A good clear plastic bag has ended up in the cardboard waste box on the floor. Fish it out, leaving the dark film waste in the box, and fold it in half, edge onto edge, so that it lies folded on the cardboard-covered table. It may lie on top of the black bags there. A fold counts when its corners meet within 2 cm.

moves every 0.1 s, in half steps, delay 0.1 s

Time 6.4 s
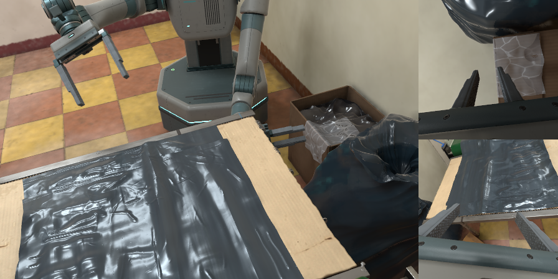C540 R416638471542562433410537478128e370637588 L564748546599487504513599499042e513743625

hold
hold
L515496495
L529496492
L543496496
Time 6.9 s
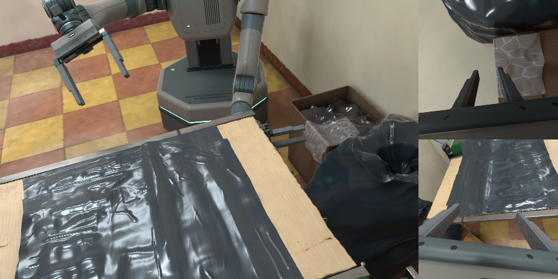C540 R416637472542562433410537478128e370637588 L565748545599487504513599499042e514743625

L546498503
L546500510499500502500
L540500511
L531500510
L522502507499500502500
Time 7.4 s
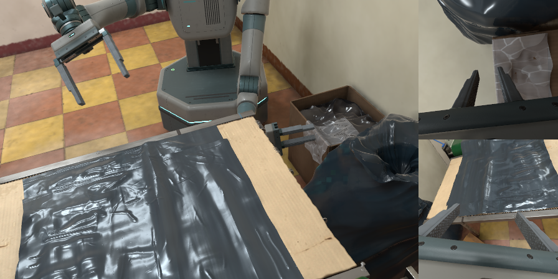C540 R416637472542562433410537478128e370637588 L574748546599488504512599498042e518745627

L514516504
L508532503501500503500
L504552500501500503500
L503564499500500504500
L504570498
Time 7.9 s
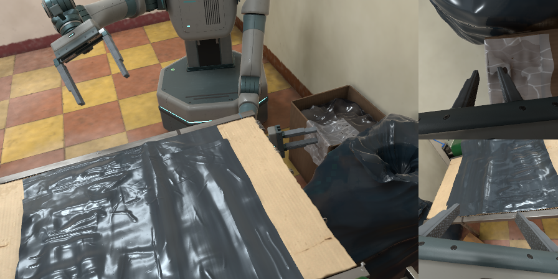C540 R416637472542562433410537478128e370637588 L575755547599489504511599498042e519744626

L504570498498500503500
L504566498498502503500
L503556499
L500538500500500504500
L497520498
